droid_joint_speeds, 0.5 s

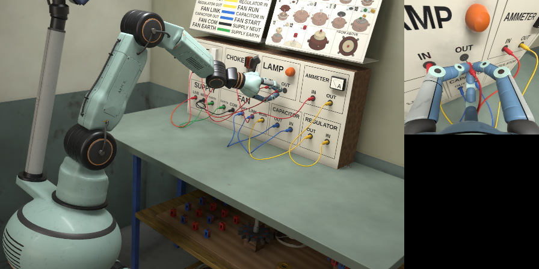R joints 3 10 102 -128 29 -107, 668 -132 231, 87 -43 -25, -50 -77 -40, 7, tips 0 -13 144, 10 4 146, -10 3 146. Torso joints 101. Base. Camera -693 -1108 630, 67 66 -34, 72 -69 7

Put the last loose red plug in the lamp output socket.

[0.02, 0.05, -0.06, -0.08, -0.04, 0.06, 1.00, 0.000, 0.000, 0.000, 0.000, 0.000, 0.000, 0.000, 0.000, 0.000, 0.000, 0.000, 0.000, 0.000]
